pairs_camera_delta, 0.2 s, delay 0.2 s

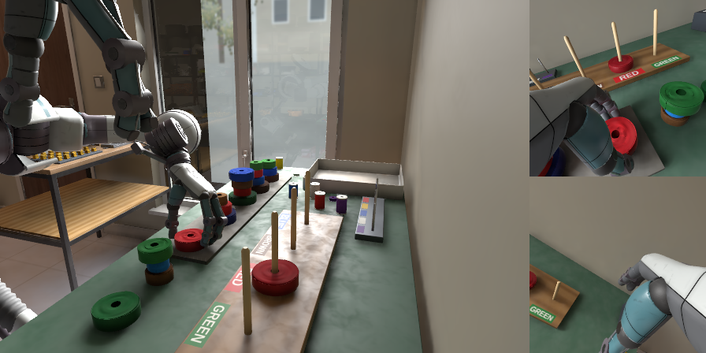R -174 -59 311, 1 96 29, 94 9 -32, 119, tips 21 -14 152, 30 130 154, 6 130 155. L -175 135 800, -12 99 -1, -92 -10 37, 72, tips 22 -13 153, 30 -105 155, 6 -106 154. Base. Camera 1246, -1 -96 -29

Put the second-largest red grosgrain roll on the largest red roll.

R: position x=+0 y=+0 z=+0 thumb thumb_x=+0 thumb_y=+0 thumb_z=+0 | L: position x=+16 y=-31 z=-25 grip=-16 thumb thumb_x=+1 thumb_y=-17 thumb_z=-2 index index_x=+0 index_y=+12 index_z=-1 middle middle_x=+0 middle_y=+9 middle_z=-1 | base forward=+0 left=+0 turn_left=+0.0
